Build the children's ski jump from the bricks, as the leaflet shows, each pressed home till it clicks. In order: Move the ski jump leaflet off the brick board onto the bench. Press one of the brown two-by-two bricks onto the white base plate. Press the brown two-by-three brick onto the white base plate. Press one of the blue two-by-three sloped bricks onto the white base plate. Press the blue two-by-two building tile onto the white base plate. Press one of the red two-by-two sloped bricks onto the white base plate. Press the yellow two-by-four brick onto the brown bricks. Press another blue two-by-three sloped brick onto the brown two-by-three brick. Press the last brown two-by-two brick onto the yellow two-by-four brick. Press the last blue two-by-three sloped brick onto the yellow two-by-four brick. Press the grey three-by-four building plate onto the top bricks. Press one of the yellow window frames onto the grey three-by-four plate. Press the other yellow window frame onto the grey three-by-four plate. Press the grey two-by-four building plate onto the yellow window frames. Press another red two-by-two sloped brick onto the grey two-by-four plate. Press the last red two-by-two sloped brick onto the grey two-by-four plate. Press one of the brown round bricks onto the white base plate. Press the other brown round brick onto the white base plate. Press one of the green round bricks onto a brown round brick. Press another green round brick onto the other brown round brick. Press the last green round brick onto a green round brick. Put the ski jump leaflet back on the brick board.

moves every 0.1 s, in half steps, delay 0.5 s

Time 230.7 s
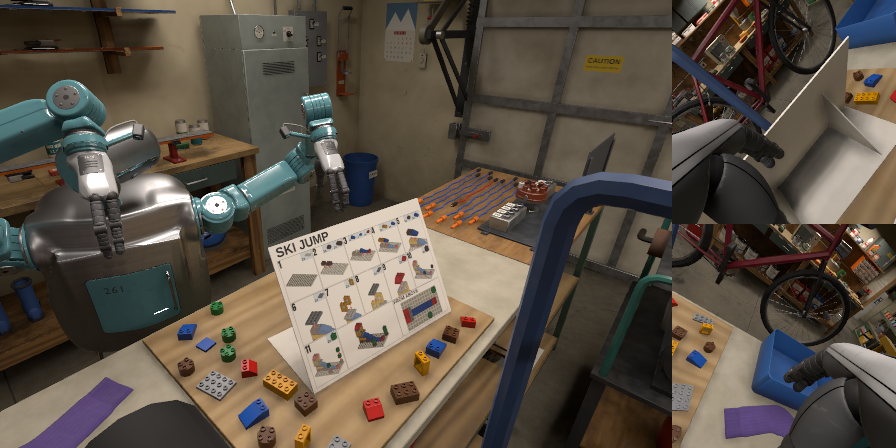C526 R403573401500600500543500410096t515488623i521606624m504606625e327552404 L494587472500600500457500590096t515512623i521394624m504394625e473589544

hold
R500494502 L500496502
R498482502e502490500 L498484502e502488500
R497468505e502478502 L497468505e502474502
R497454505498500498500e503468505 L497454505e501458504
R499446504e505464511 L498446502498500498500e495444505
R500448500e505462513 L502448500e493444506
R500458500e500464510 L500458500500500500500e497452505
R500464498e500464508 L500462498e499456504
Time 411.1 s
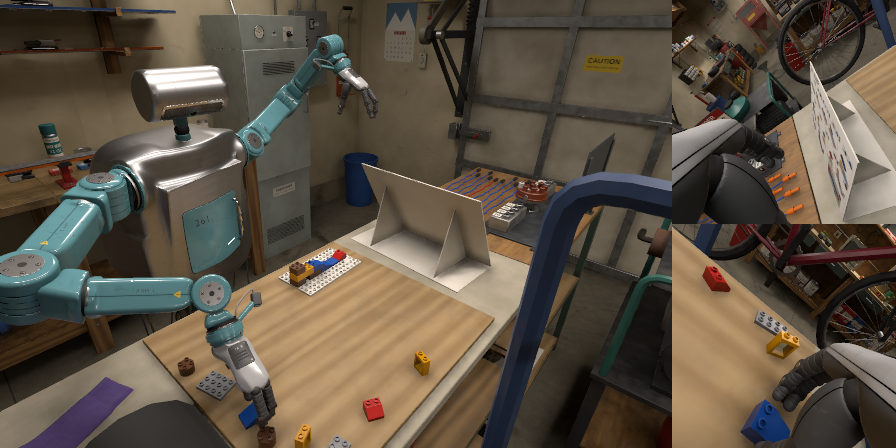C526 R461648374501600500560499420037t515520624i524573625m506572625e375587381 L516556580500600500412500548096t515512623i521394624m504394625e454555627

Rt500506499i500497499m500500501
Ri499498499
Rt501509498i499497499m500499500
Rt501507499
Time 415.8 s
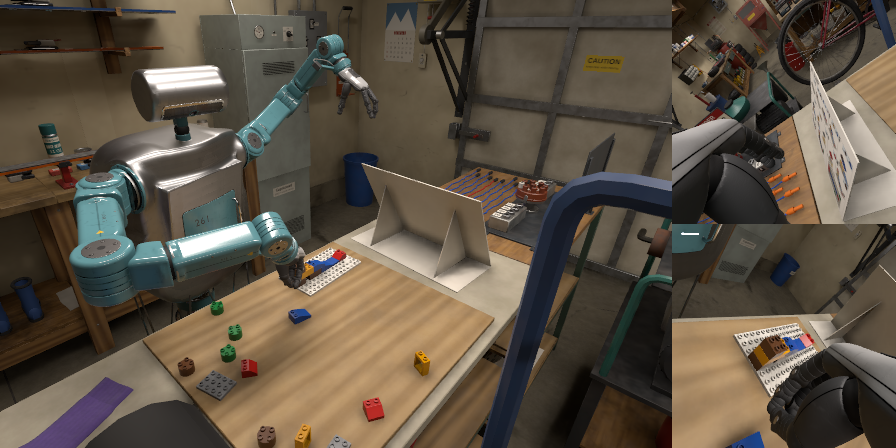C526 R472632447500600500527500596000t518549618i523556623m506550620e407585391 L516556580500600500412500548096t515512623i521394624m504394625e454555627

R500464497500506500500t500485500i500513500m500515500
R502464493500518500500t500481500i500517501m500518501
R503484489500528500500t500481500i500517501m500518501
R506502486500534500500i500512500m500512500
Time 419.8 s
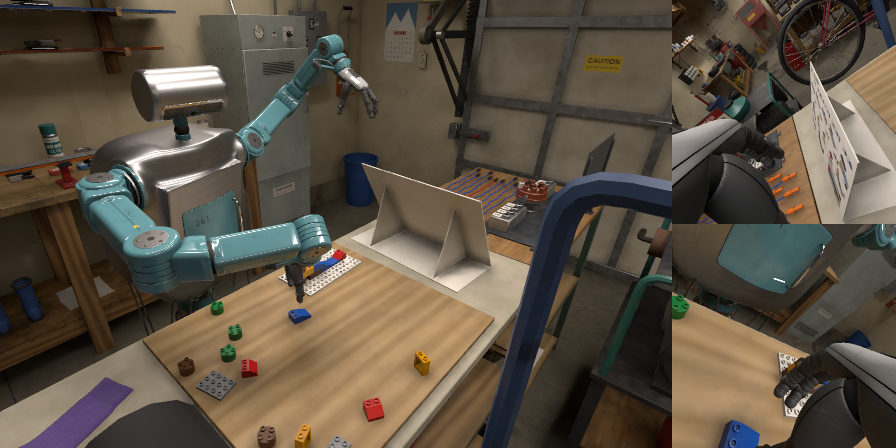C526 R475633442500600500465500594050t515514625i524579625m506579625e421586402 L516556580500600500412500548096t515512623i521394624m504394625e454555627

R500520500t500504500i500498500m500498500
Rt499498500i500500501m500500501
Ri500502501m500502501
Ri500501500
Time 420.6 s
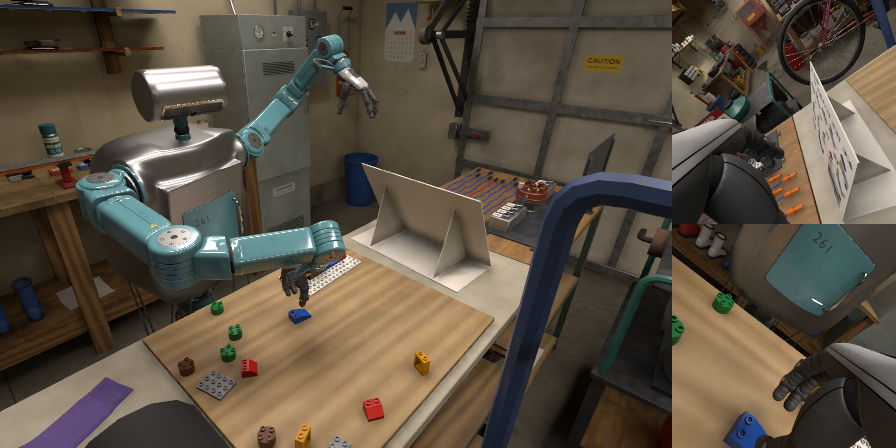C526 R475638442500600500443500582041t515520624i524576626m506576626e425588407 L516556580500600500412500548096t515512623i521394624m504394625e454555627

R500546500500498500500e503514506
R501542499t500505500i500495500m500494500
R500532500
R500522500t500505500i500495500m500494500
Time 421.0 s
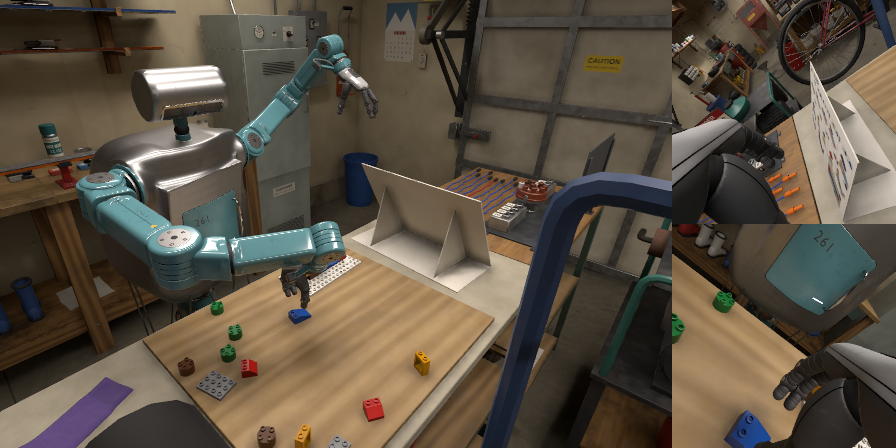C526 R475641442500600500443500582044t515518624i524576625m506576626e425590407 L516556580500600500412500548096t515512623i521394624m504394625e454555627

Rt500504500i500495500m500494500
Rt500504500i500495500m500494500
Rt500504500i500495500m500494500
Rt500499500i500495500m500499499
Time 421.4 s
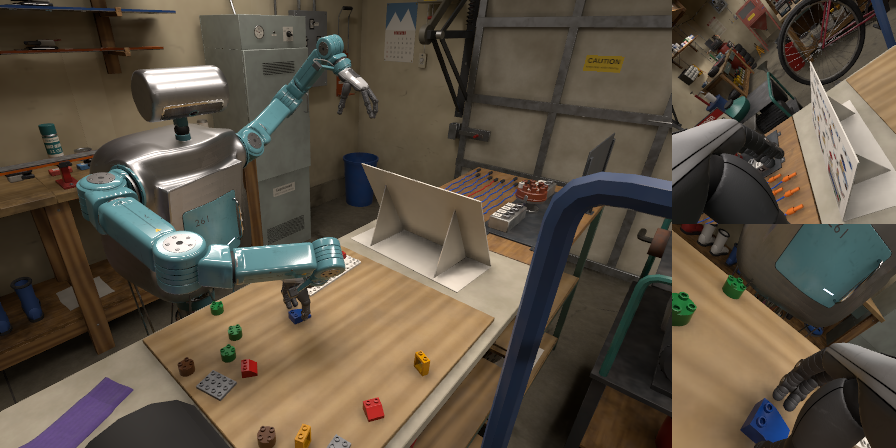C526 R475650442500600500442500582035t515521624i524572625m506571626e426593408 L516556580500600500412500548096t515512623i521394624m504394625e454555627

Rt500507498i500497499m500496498
Rt502522493i499491497m500489495
Rt504535487i498486495m499484493
Rt504537485i498483494m499482492
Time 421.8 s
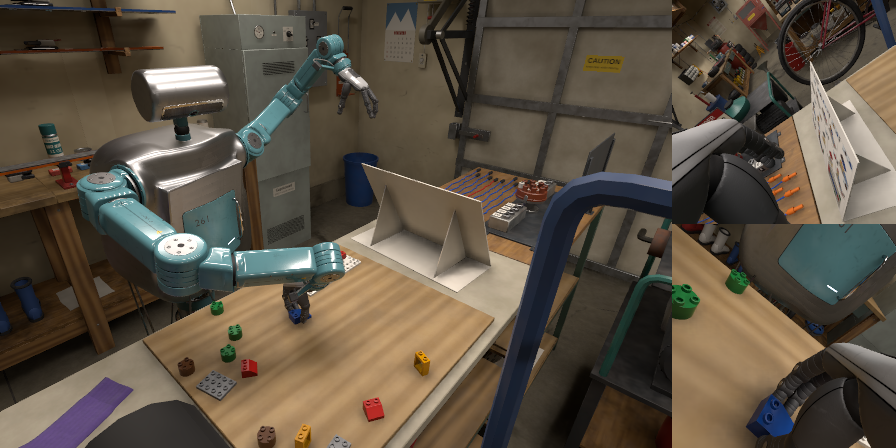C526 R475651442500600500442500582029t515523625i524568626m506567626e426594408 L516556580500600500412500548096t515512623i521394624m504394625e454555627

R499496501t504535486
R500472506m499481492
R504446516500498500500
R510438543500492500500
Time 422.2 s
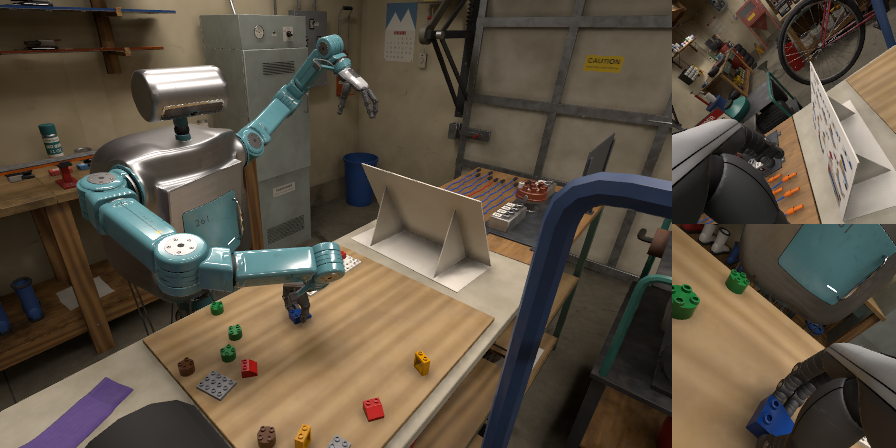C526 R475651442500600500442500582025t515526624i524566625m506566625e426594408 L516556580500600500412500548096t515512623i521394624m504394625e454555627

R514442572500486500500
R514446592500480500500e541468555
R509448599500478500500
R504456602500480500500
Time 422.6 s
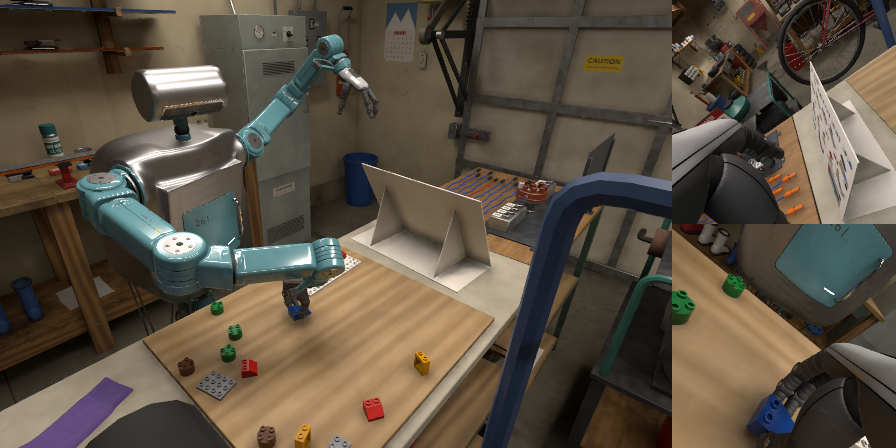C526 R475645444500600500442500581025t516526624i524566625m506566625e426591408 L516556580500600500412500548096t515512623i521394624m504394625e454555627

R499466603500482500500
R498482593500486500500e528476561
R500496578500492500500e522478551
R500512547e511496531
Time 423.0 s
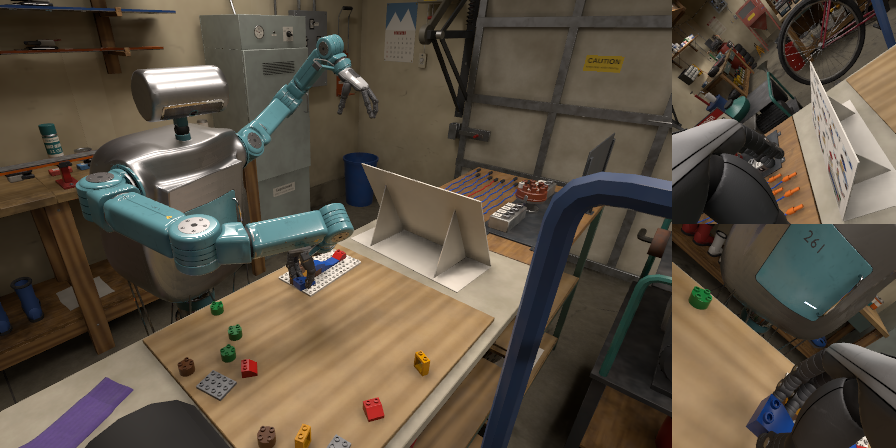C526 R478633461500600500432500573025t516526624i524566625m505566625e434585418 L516556580500600500412500548096t515512623i521394624m504394625e454555627

R501524521e507510516
R500520506
hold
hold
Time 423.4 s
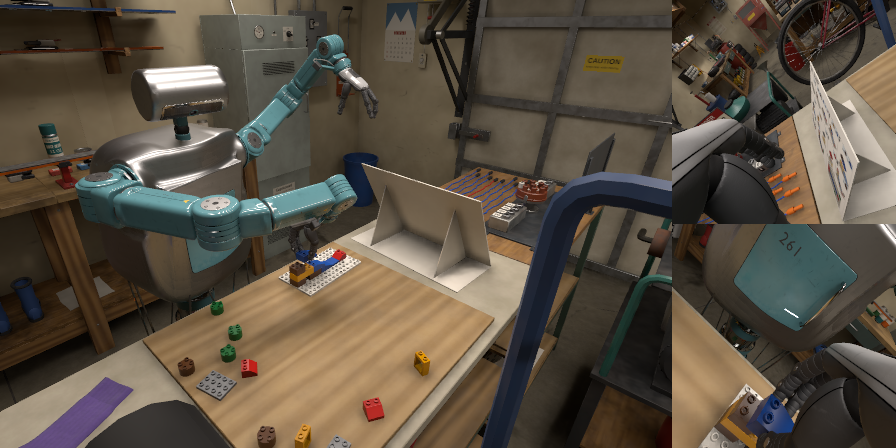C526 R478629481500600500424500566025t516526624i524566625m505566625e440581431 L516556580500600500412500548096t515512623i521394624m504394625e454555627

hold
R503510500500496503500
R506518500501494504500
R504522502500496503500
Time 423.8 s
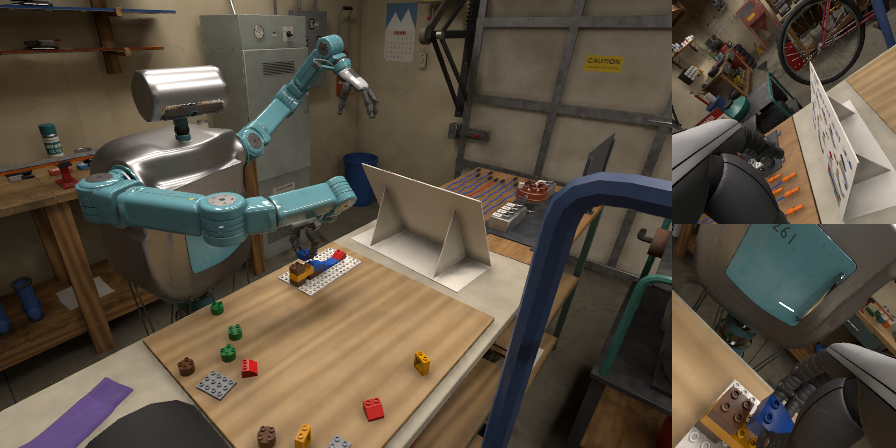C526 R478632484500600500424500565025t516526624i524566625m505566625e440582433 L516556580500600500412500548096t515512623i521394624m504394625e454555627

R500522500
R497518500
R497514500t503535486i497482494m500482493
R499510501
R500508500
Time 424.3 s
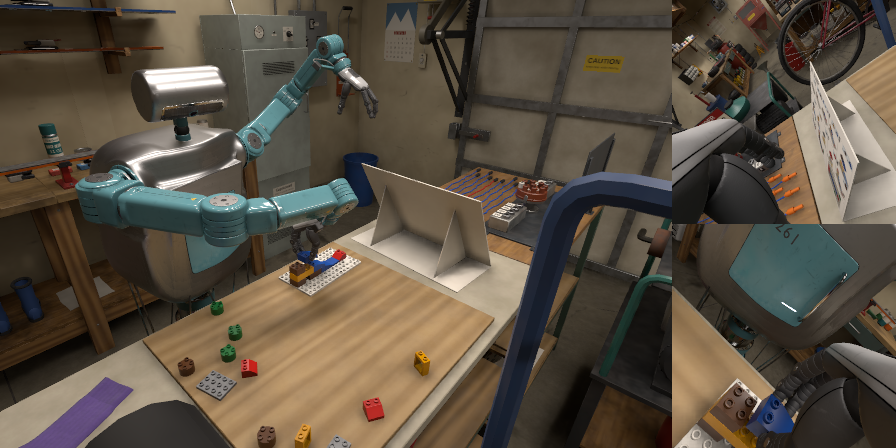C526 R479634484498600500423498564025t516526624i524566625m505566625e441584436 L516556580500600500412500548096t515512623i521394624m504394625e454555627

R502504496
R502502493
hold
R499500499
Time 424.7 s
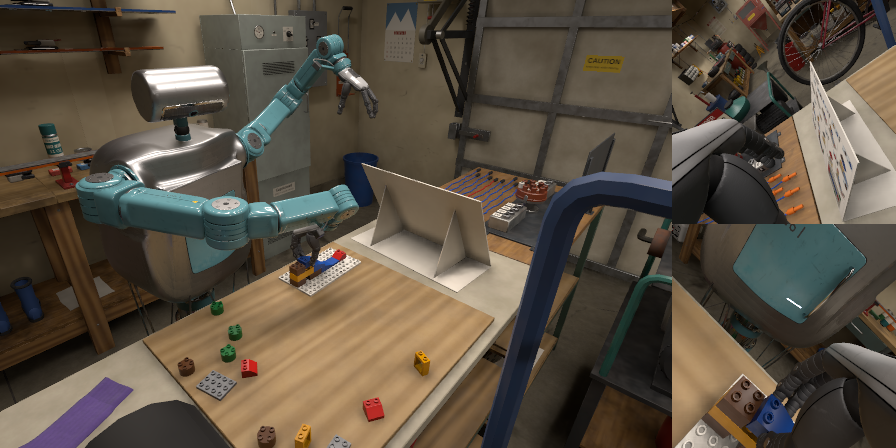C526 R478638484498600500423499563025t516526624i524566625m506566626e441586436 L516556580500600500412500548096t515512623i521394624m504394625e454555627

R497502503
R498502504
R500502503
R504502502
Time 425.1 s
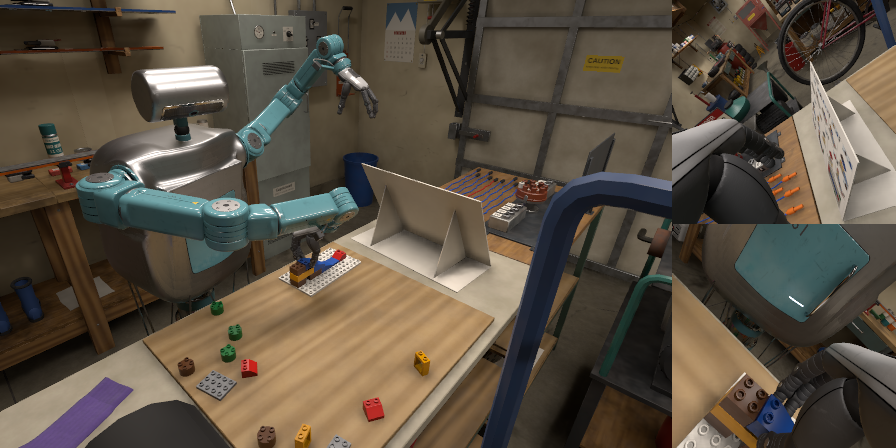C526 R478639483498600500423499563025t515526624i523566625m506566626e441586435 L516556580500600500412500548096t515512623i521394624m504394625e454555627

R503508500
R501516501499500501500
R501522501497500503500
R501526501496500504500
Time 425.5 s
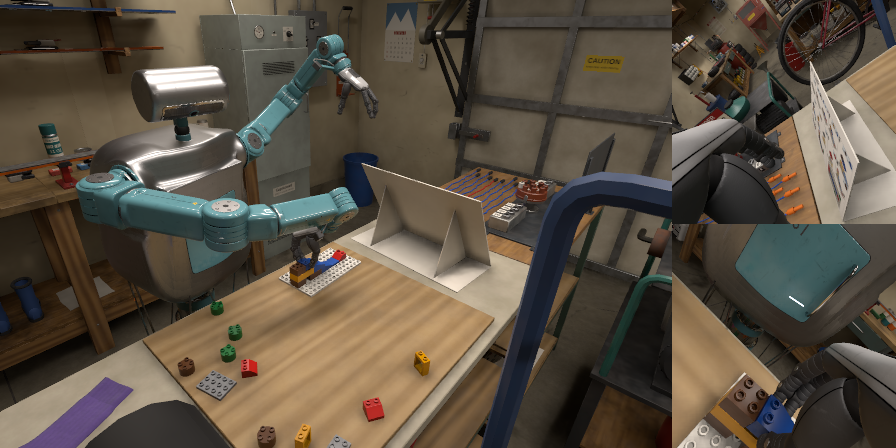C526 R478639483498600500423499564025t515526624i523566625m506566626e441586435 L516556580500600500412500548096t515512623i521394624m504394625e454555627

R501522501
hold
R501522501499500501500
hold
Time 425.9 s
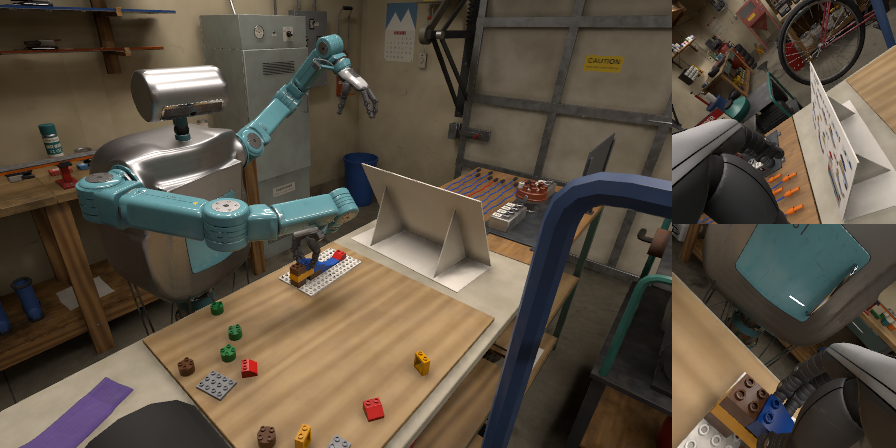C526 R478640483497600499423499563025t515526624i523566625m506565625e441587437 L515556580500600500412500548096t515512623i521394624m504394625e454555627

hold
R500510500t501519495i499491498m500491497
R500502500t499500500i500499500m500499500
R501502501t500499500i500501500m500501500
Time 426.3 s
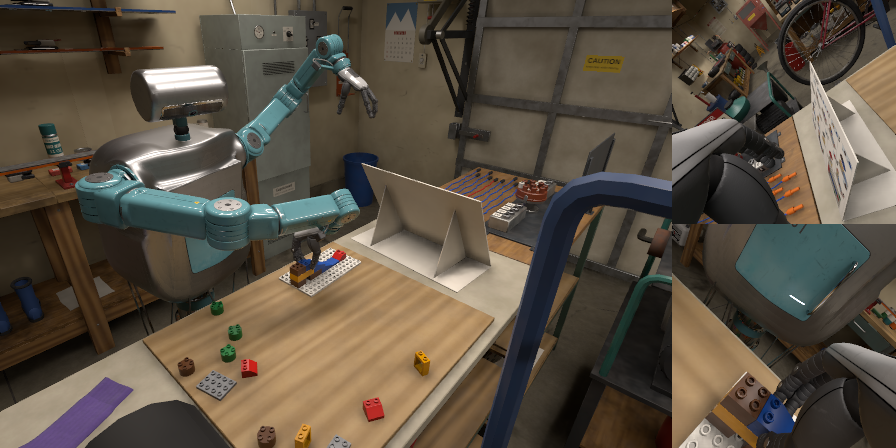C526 R478640483496600498423498563025t515526624i523566625m506565625e441587438 L515556580500600500412501548096t515512623i521394624m504394625e454555627

R500502500t500499500i500501500m500501500
Rt500499500i500502500m500502500
Rt500498500i500503500m500502500
Rt500495500i500507500m500507500
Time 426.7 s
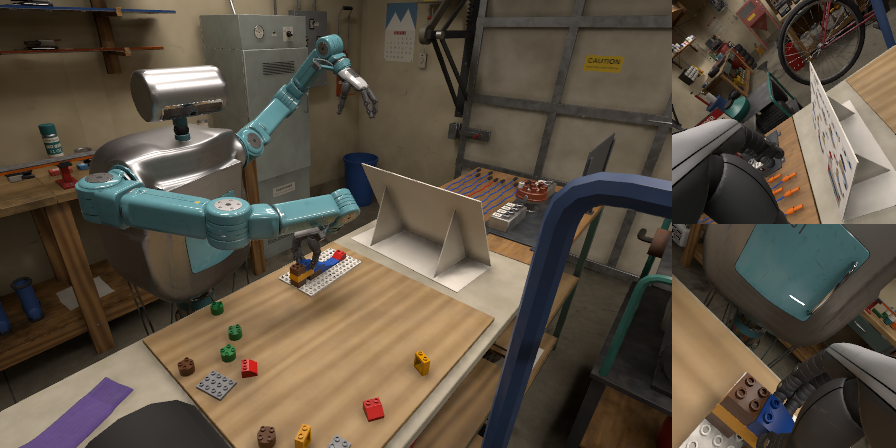C526 R478640483496600497423499563027t515525624i523567625m506566625e441587438 L516556580500600500412500548096t515512623i521394624m504394625e454555627

Rt500496500i500505500
Rt500498500m500504500
R501498501
R500484500501500499500t500501500
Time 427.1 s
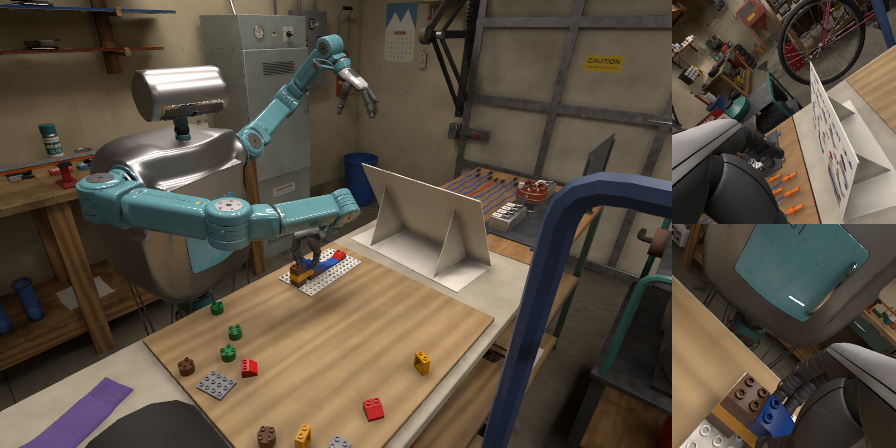C526 R478640483496600497423498563032t515522624i524570625m506569626e441587438 L516556580500600500412500548096t515512623i521394624m504394625e454555627

R500468500503500494500e498476483
R499464499504500493500
R499468499503500494500
R500482500
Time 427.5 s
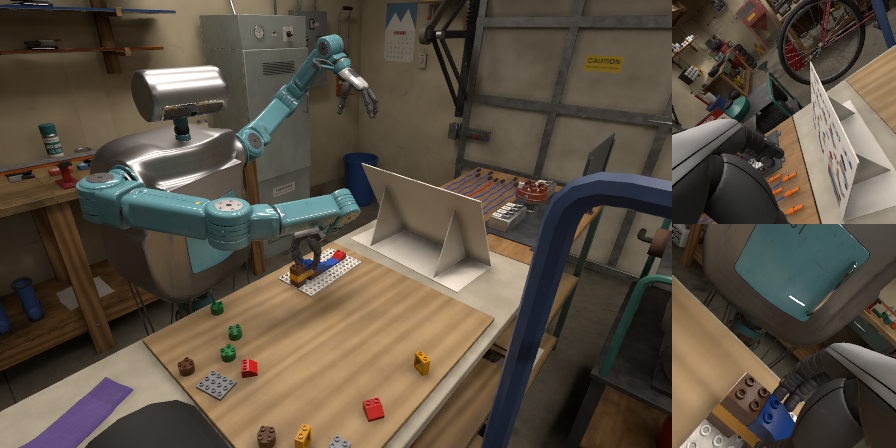C526 R478640484496600497423498563040t515519624i524574625m506574626e441587438 L516556580500600500412500548096t515512623i521394624m504394625e454555627

R500494500
hold
hold
Rt500499500i500501500m500499499
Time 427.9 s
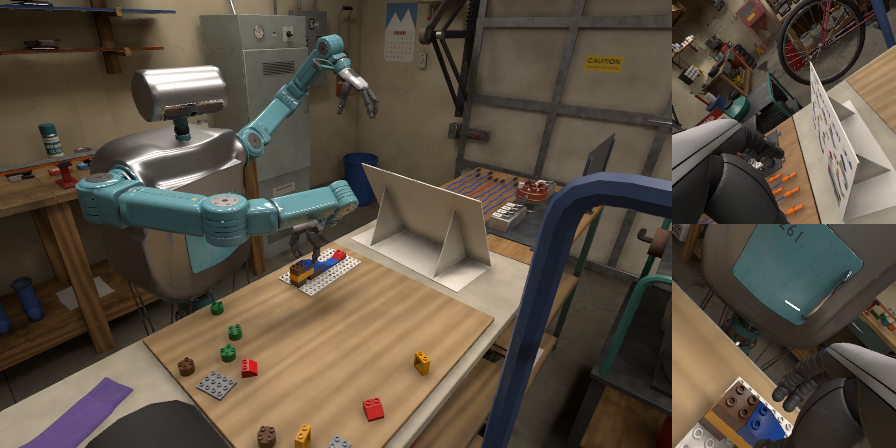C526 R478633483500600500423500563039t515520624i524574625m506574626e441583434 L516556580500600500412500548096t515512623i521394624m504394625e454555627

Rt500493502i499509502m499490495
Rt500481501i496520501m499478479
Rt500474500i495523500m499472461
Rt500476497i494522497m500481457
Rt500485497i498513497m501492474
Ri497506498m501499489
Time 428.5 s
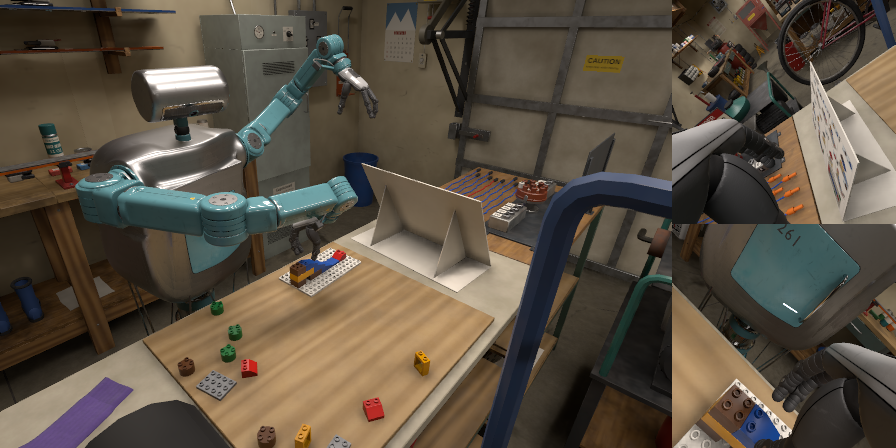C526 R478632483500600500423500563040t515519624i524575626m506573625e441582434 L516556580500600500412500548096t515512623i521394624m504394625e454555627

Rm501500495
Rm500500497
R495500489500506500500t500510501i499494501m500500498
R487502469499514501500t500515501i499489501
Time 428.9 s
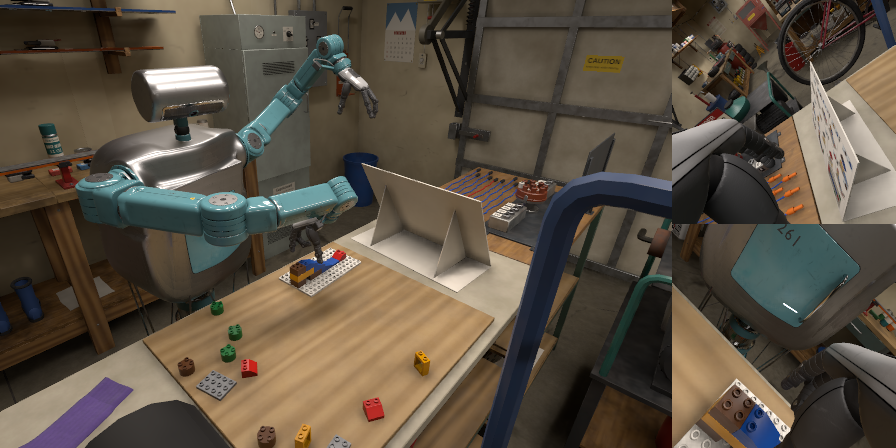C526 R478632483500600500423500563066t515492624i518602625m505544582e441582434 L516556580500600500412500548096t515512623i521394624m504394625e454555627

R478502446498522504500t500515499i500488501
R472502430497530506500t500512493i500491499e462498417
R466502422497534506500t500511487i500490490e452496410
R464502416494536506500t500503494i500489485e447498413
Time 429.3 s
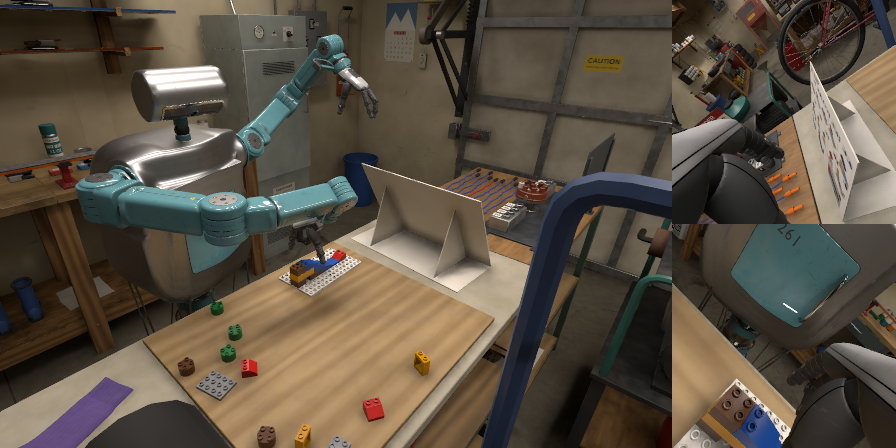C526 R478632483500600500423500564071t515488623i516605624m506543575e440583433 L516556580500600500412500548096t515512623i521394624m504394625e454555627

R465504414496536507500t500503493i500496492e437500417
R465504414497536506500t500502495i500498493e435500424
R465504414498536507500t500506495i500498502m500500499e431500431
R465504414497536508500t500501497i500498497m500501500e429500438
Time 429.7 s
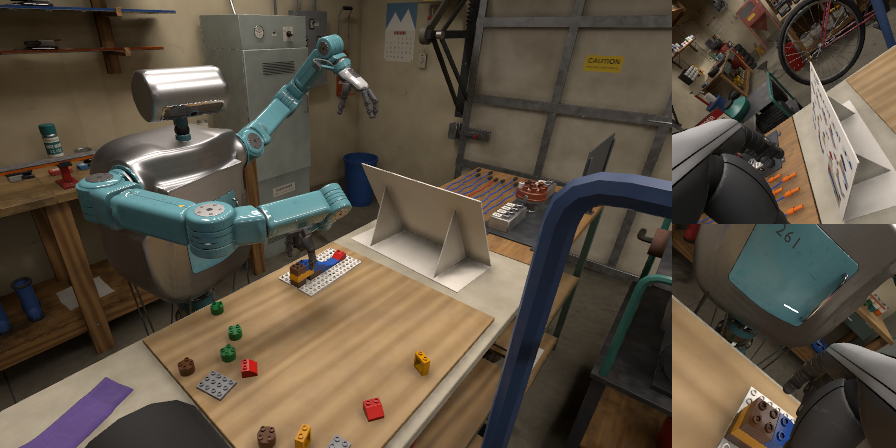C526 R473633471497600498436500577044t515507620i515590625m506544574e433582416 L516556580500600500412500548096t515512623i521394624m504394625e454555627

R465502414497538508500m500500501e430498445
R465502414498538507500m500500501e426498449
R464502413498536507500e425498456
R464504413498536507500e429500463
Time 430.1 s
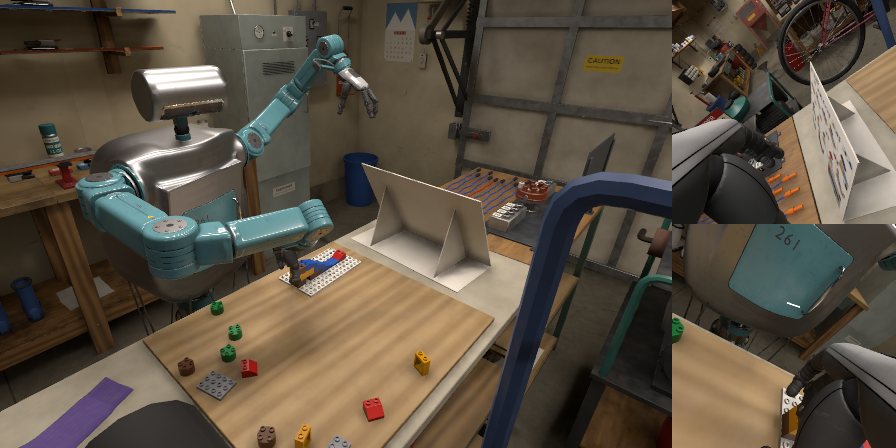C526 R466633453493600497458500591035t516513611i515581612m506544574e419583400 L516556580500600500412500548096t515512623i521394624m504394625e454555627

R466504413500536508500e429500469
R465504414500536508500e434500475
R465504412500536508500e433498479
R464506413501536507500e437500483
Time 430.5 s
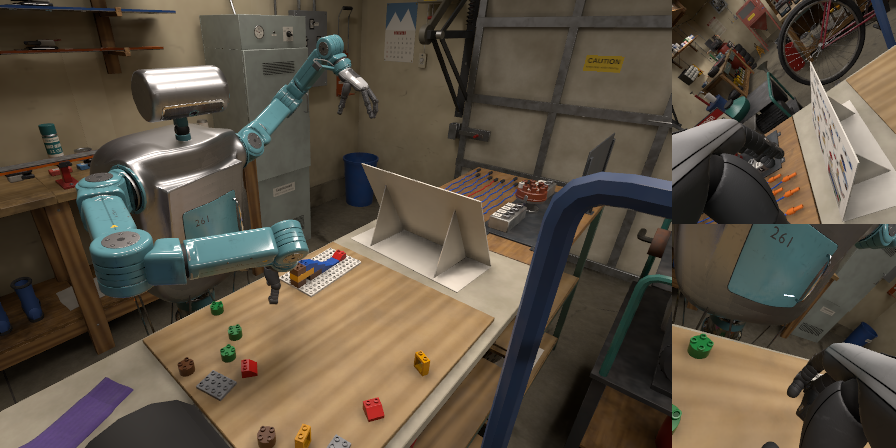C526 R458634435487599498485500599033t516513609i515580611m506544575e403582389 L516556580500600500412500548096t515512623i521394624m504394625e454555627

R465508414501536507500e441502487
R466510416501536507500e446502490
R468514423500532506500
R473520434501526504500
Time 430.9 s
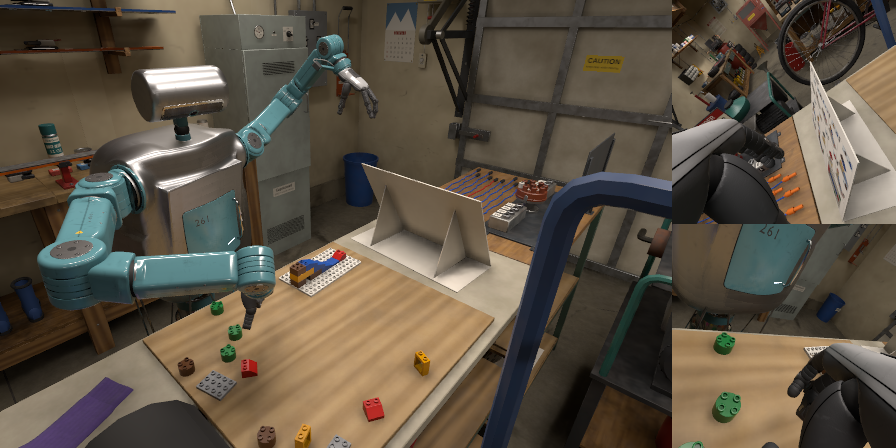C526 R450635417481598502512500599033t516513609i515580611m506544575e388582383 L516556580500600500412500548096t515512623i521394624m504394625e454555627

R481528454500518503500
R491532476500510503500
R497526491
hold
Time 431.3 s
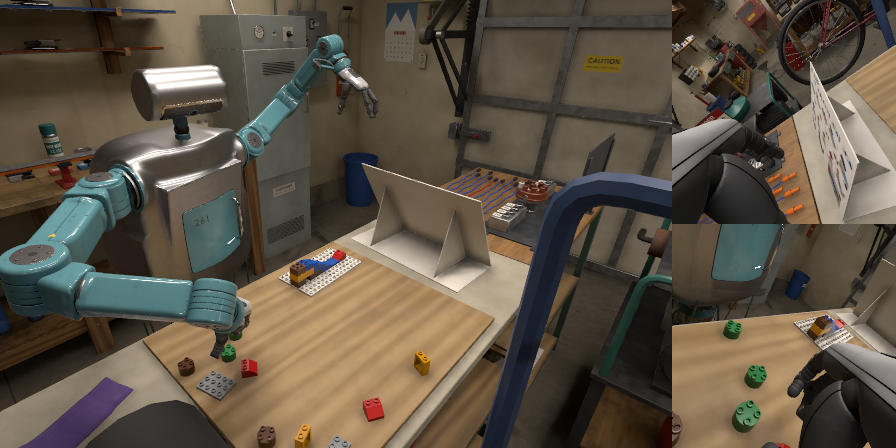C526 R442636399478597509537500593033t516513609i515580611m506544575e377583381 L516556580500600500412500548096t515512623i521394624m504394625e454555627

hold
hold
R496520504
R493540507500502500500
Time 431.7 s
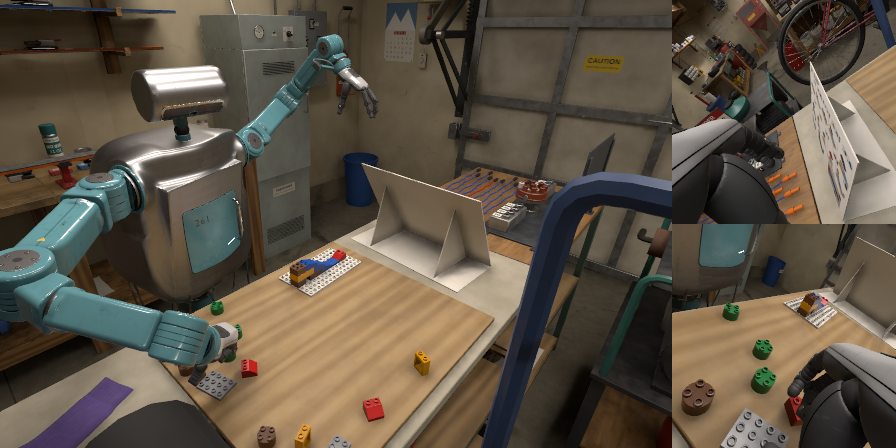C526 R439642391477596513548500588033t516513609i515580611m506544575e375585381 L516556580500600500412500548096t515512623i521394624m504394625e454555627

R494550506
R496546504
R497538503
R499528501
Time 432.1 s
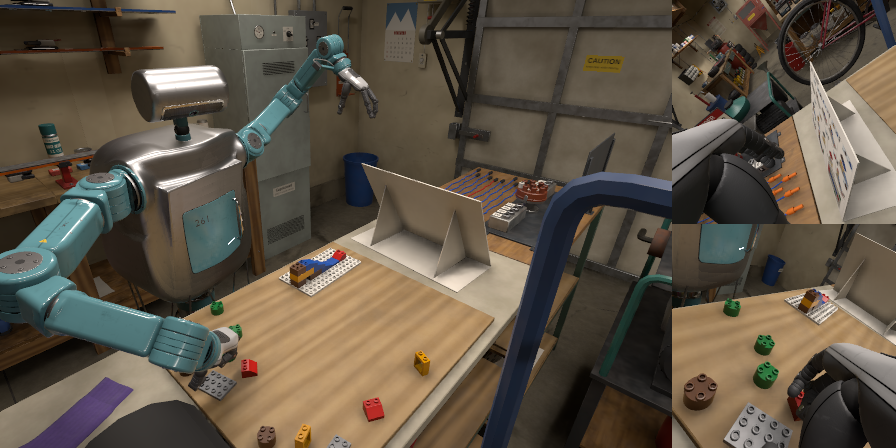C526 R439643391477597512548500588033t516513609i515580611m506544575e375586381 L516556580500600500412500548096t515512623i521394624m504394625e454555627

R500516500
hold
Rt500506498i500495498
hold
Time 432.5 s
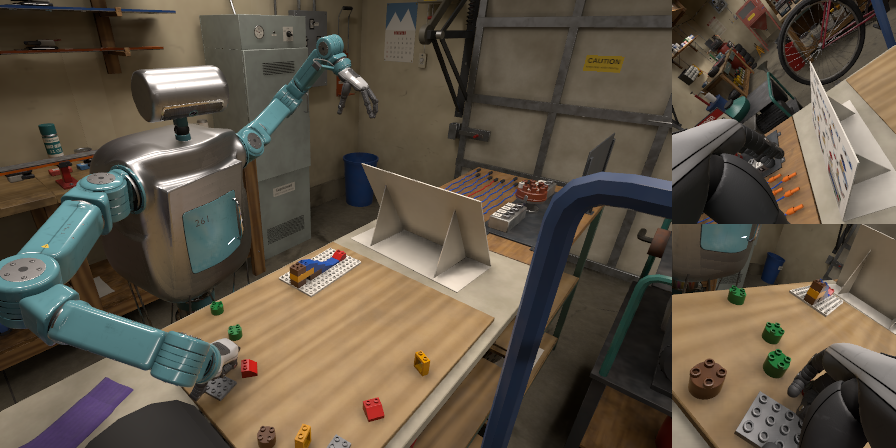C526 R437653392477596513549500587033t516513609i515580611m506544575e375589381 L516556580500600500412500548096t515512623i521394624m504394625e454555627

R499508499500500500500
Ri501497499
Rt500504499m500500498
Rt500509498i501493498m500500497
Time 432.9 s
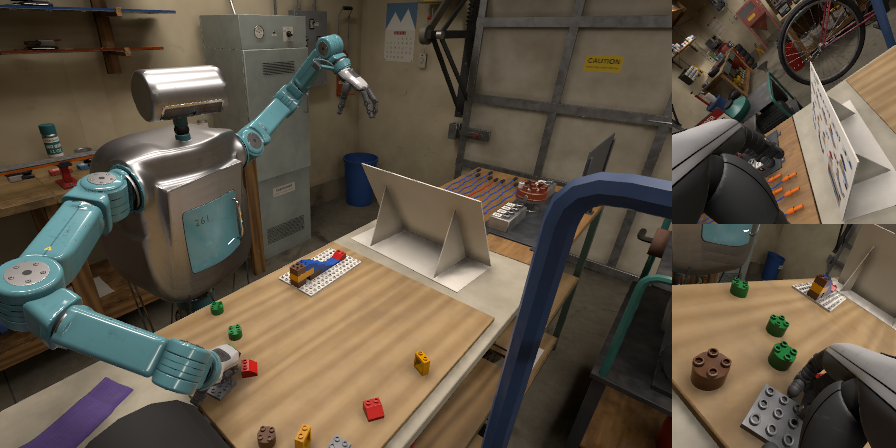C526 R438655392477597513549500587033t516514608i516579610m506544575e375590381 L515556580500600500412500548096t515512623i521394624m504394625e454555627

R499502501t500513497i501488496m500500497
R499502501i501489497m500500497
Rt501514497i502487496m500500497
Rm500500497
Rm500500497
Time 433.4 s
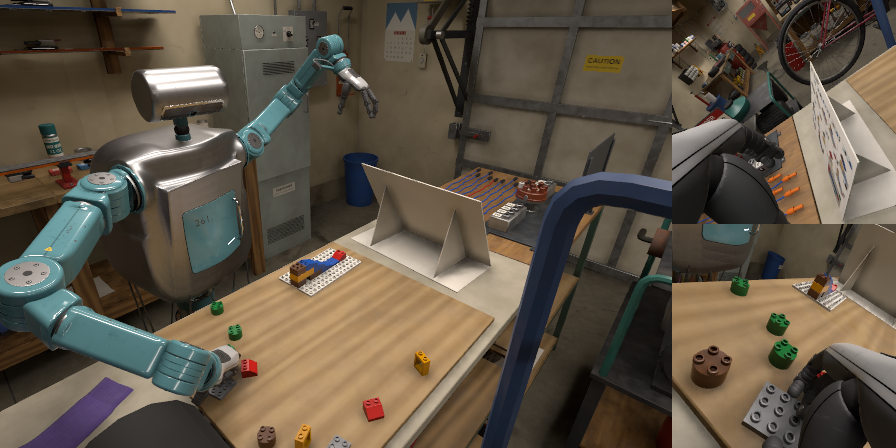C526 R438656392478597513549500587027t516518606i516576608m506544574e375590381 L516556580500600500412500548096t515512623i521394624m504394625e454555627

Rm500500497
hold
Rm500500497
hold
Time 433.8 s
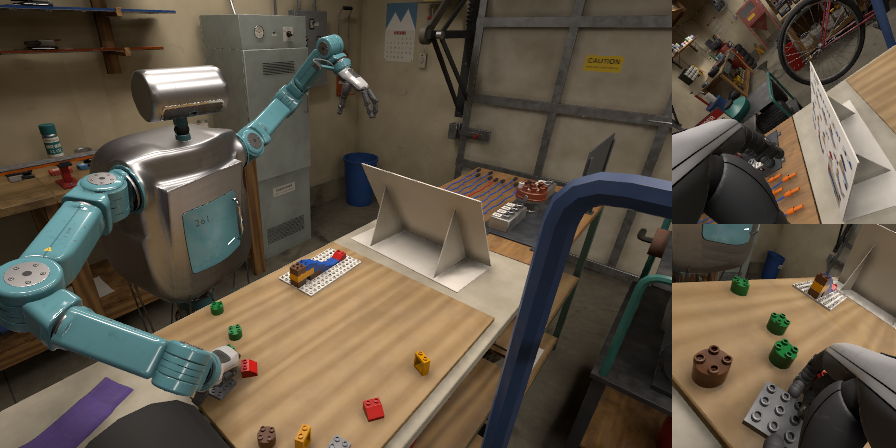C526 R437656392477597513549500587026t516519607i516576608m506544569e375590381 L516556580500600500412500548096t515512623i521394624m504394625e454555627

R500498503m500500497e500492500
R504478510e499484499
R509454524500502500500
R522448551500504500500m500501499
R532454577500506500500
